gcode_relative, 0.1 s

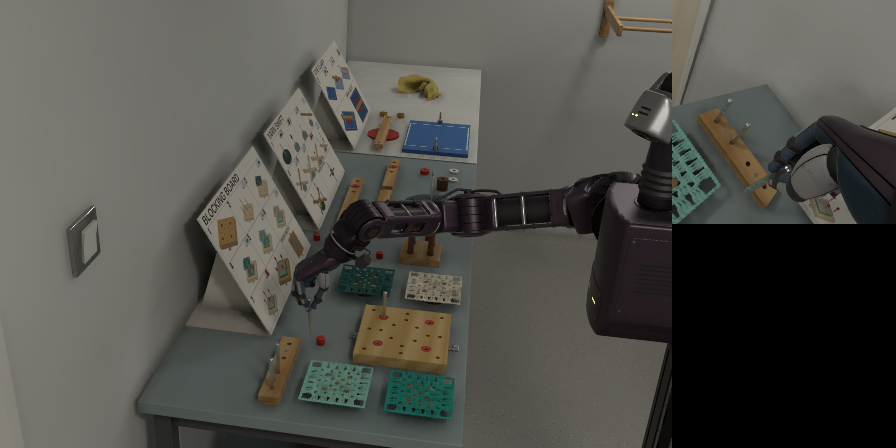R 630 -77 141, 1 0 -100, 97 25 1, 0, tips 13 33 104, 20 44 105, 5 47 105, -8 35 51, -18 34 46. Base. Camera 380 1260 991, 14 -89 -44, -99 -16 3

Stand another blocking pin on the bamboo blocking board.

G91 G1 X-20.0 Y-7.9 Z-0.7 A0.0 B0.0 C0.0 S0.2
